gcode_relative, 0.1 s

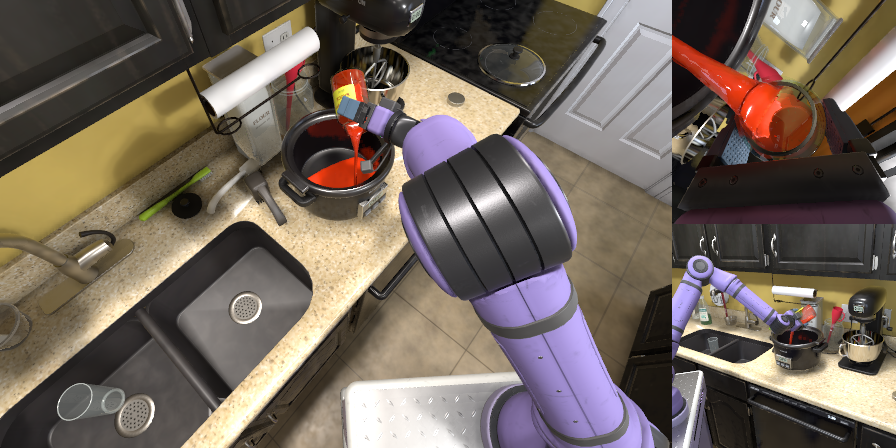R 889 232 1195, 69 71 -17, -42 57 70, 81. Camera 321 307 1708, 48 -2 -88, -5 -100 0

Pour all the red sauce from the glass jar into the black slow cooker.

G91 G1 X-2.4 Y0.1 Z5.8 A-0.9 B-3.3 C0.5 S71.4
